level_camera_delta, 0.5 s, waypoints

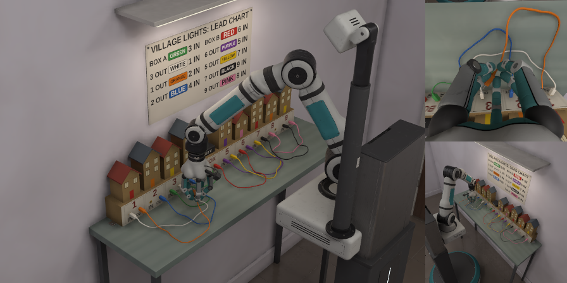R -42 1289 1839, -1 100 -5, -99 0 13, 17, tips 0 -16 147, 16 -5 146, 9 13 146, -9 15 147, -17 -7 147. Base. Camera 2229, 1 50 86, 100 -1 0

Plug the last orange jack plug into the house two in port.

R400530475506433501497t500500500i501500500m500500500r498488496l507511495 B500500500
